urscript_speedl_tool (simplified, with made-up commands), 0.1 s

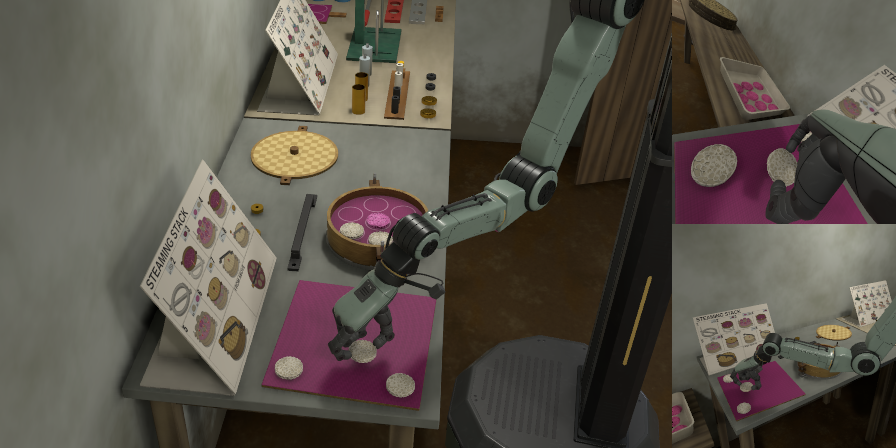R 46 1171 1147, 0 100 0, -89 0 -46, 31, tips 21 21 133, 21 90 133, 8 53 77, -13 50 69. Base. Camera 1214, 0 60 80, 100 0 0

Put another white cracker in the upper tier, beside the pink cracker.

speedl(in_tool([-0.186, -0.092, -0.093, -0.03, 0.01, -0.25]), a=5)
rq_move(219)
set_thumb([0.000, 0.000, 0.000])
set_index([0.000, 0.000, 0.000])
set_middle([0.000, 0.000, 0.000])
set_ring([0.000, 0.000, 0.000])
set_base([0.000, 0.000, 0.00])
